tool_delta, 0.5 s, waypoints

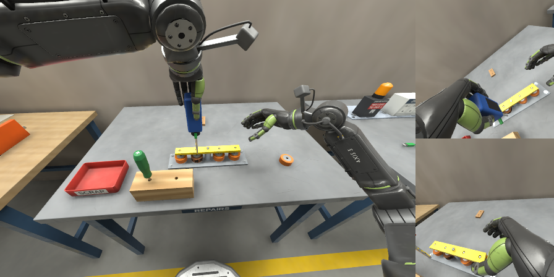R 148 304 401, -74 67 -4, -6 0 100, 73, tips 15 3 125, 21 91 126, 4 91 125, -12 92 122, -28 93 108. L -31 189 340, 0 100 0, 7 0 -100, 36, tips 15 -21 124, 21 -72 126, 4 -72 125, -13 -72 122, -28 -68 109. Base. Head -4 41. Camera 462, 0 65 76, 100 0 0

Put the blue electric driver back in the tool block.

R500500500500500500501t500500500i500499500m500500500r500499500l500500500 L433577510499501505485t501465488i500519495m500511497r500505499l500500500
